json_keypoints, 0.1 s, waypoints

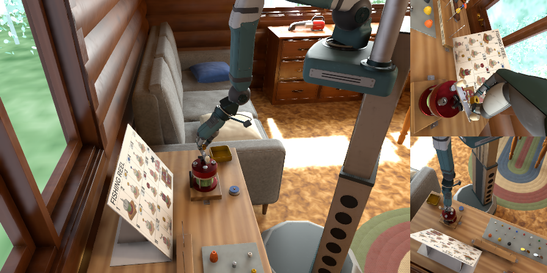R 419 337 199, 33 -12 -94, 36 93 0, 5, tips 12 32 124, 17 59 125, 6 45 62. Base. Camera -72 1126 839, 44 -72 -54, -86 -51 -1
{"arm": {"points": [379.5, 351.9, 311.7, 414.8, 325.2, 199.4, 424.0, 348.8, 199.5], "thumb": [11.8, 31.8, 123.9], "index": [17.0, 59.1, 124.9], "middle": [6.3, 45.2, 62.4]}, "base": [0.0, 0.0, 0.000]}

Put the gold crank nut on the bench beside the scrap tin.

{"arm": {"points": [379.0, 347.2, 333.6, 415.1, 322.9, 221.3, 422.3, 341.5, 221.3], "thumb": [15.8, 38.8, 121.9], "index": [17.0, 52.1, 122.9], "middle": [6.2, 45.3, 63.1]}, "base": [-0.1, 0.0, 0.000]}
